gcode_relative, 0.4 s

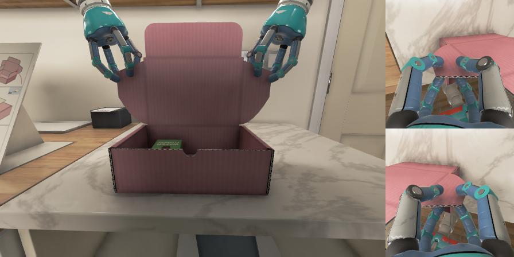R 553 -120 189, -2 34 -94, -68 -69 -24, 29, tips 0 -22 123, 21 0 123, 0 21 123, -21 0 123. L 539 182 190, 2 -34 -94, 74 -63 25, 30, tips 0 22 123, 21 0 123, 0 -21 123, -21 0 123. Base. Head 4 14. Camera 171 6 161, 97 7 -24, 7 -100 0

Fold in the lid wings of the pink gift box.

T1 G91 G1 X-0.5 Y0.4 Z-0.6 A-0.5 B4.0 C-13.2 S19.6
T1 M100 (thumb) 0.0 5.3 0.5
T1 M100 (index) -5.8 0.0 0.0
T1 M100 (middle) 0.0 -4.3 -0.1
T1 M100 (ring) 5.8 0.0 0.0
T2 G91 G1 X-0.8 Y0.1 Z0.5 A0.2 B3.9 C13.2 S18.9
T2 M100 (thumb) 0.0 -6.1 0.2
T2 M100 (index) -4.9 0.0 0.2
T2 M100 (middle) 0.0 6.4 0.2
T2 M100 (ring) 4.3 0.0 -0.1
